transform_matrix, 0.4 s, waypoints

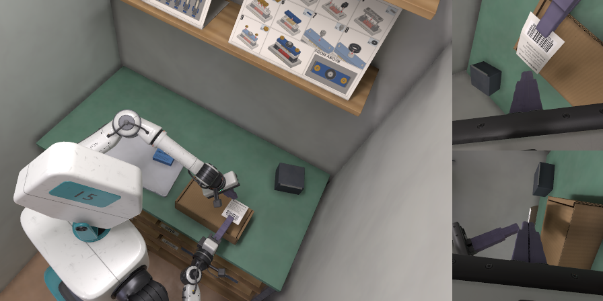R 467 -201 960, 98 18 -11, -11 -2 -99, 0. L 544 -147 984, 43 -26 -86, -74 44 -50, 0. Base. Camera -1 -392 2179, 47 29 -83, 68 -72 14
right matrix: 0.186 -0.110 0.976 0.467 -0.983 -0.019 0.185 -0.201 -0.002 -0.994 -0.111 0.960; gripper: 0.000
left matrix: -0.514 -0.742 0.431 0.544 -0.858 0.445 -0.258 -0.147 0.000 -0.502 -0.865 0.984; gripper: 0.000
base: 0.000 0.000 0.000

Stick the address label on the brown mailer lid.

right matrix: 0.185 -0.109 0.977 0.457 -0.983 -0.016 0.185 -0.159 -0.004 -0.994 -0.110 0.952
left matrix: -0.507 -0.746 0.433 0.544 -0.862 0.438 -0.254 -0.147 0.000 -0.502 -0.865 0.983
